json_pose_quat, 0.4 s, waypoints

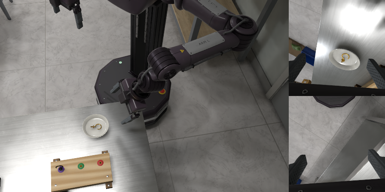R 376 -2 266, 0 0 -100, 0 100 0, 110. L 465 319 104, 26 -43 -87, 47 84 -27, 110. Camera 809 665 946, -44 -31 -85, -63 77 5
{"right": {"position": [0.376, -0.002, 0.266], "rotation": [0.001, 0.000, -1.000, 0.001], "gripper": 0.110}, "left": {"position": [0.465, 0.319, 0.104], "rotation": [0.178, 0.212, 0.943, -0.185], "gripper": 0.110}}

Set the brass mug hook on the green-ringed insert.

{"right": {"position": [0.375, -0.002, 0.266]}, "left": {"position": [0.521, 0.300, 0.084], "rotation": [0.177, 0.356, 0.914, -0.080]}}
